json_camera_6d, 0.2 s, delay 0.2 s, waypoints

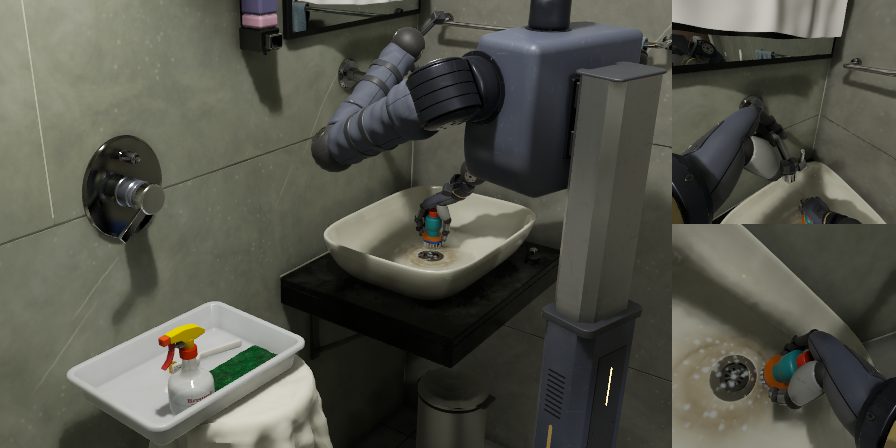R 261 26 2178, 0 93 38, -79 -23 57, 50, tips 14 14 124, 21 80 125, 4 79 125, -13 73 122, -27 75 109. L 181 -360 1965, 39 48 79, 59 53 -61, 20, tips 15 -23 124, 16 -72 126, 6 -43 74, -10 -40 66, -22 -39 59. Base. Camera 1622, 0 -93 -38
{"right": {"position": [0.261, 0.026, 2.178], "rotation": [-0.619, 0.297, -0.727, -0.786, -0.235, 0.572], "gripper": 0.050, "thumb": [0.014, 0.014, 0.124], "index": [0.021, 0.080, 0.125], "middle": [0.004, 0.079, 0.125], "ring": [-0.013, 0.073, 0.122], "little": [-0.027, 0.075, 0.109]}, "left": {"position": [0.181, -0.360, 1.965], "rotation": [0.709, -0.701, 0.072, 0.586, 0.530, -0.613], "gripper": 0.020, "thumb": [0.015, -0.023, 0.124], "index": [0.016, -0.072, 0.126], "middle": [0.006, -0.043, 0.074], "ring": [-0.010, -0.040, 0.066], "little": [-0.022, -0.039, 0.059]}, "base": [0.000, 0.000, 0.000]}

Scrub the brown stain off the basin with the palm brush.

{"right": {"position": [0.227, 0.028, 2.176], "rotation": [-0.618, 0.292, -0.730, -0.786, -0.234, 0.572], "gripper": 0.036, "thumb": [0.016, 0.039, 0.120], "index": [0.019, 0.065, 0.122], "middle": [0.005, 0.071, 0.124], "ring": [-0.013, 0.073, 0.122], "little": [-0.027, 0.075, 0.109]}, "left": {"position": [0.180, -0.360, 1.965], "rotation": [0.709, -0.702, 0.071, 0.586, 0.529, -0.614], "gripper": 0.019, "thumb": [0.015, -0.023, 0.124], "index": [0.015, -0.071, 0.126], "middle": [0.006, -0.043, 0.074], "ring": [-0.010, -0.040, 0.066], "little": [-0.021, -0.039, 0.059]}, "base": [0.000, 0.000, 0.001]}
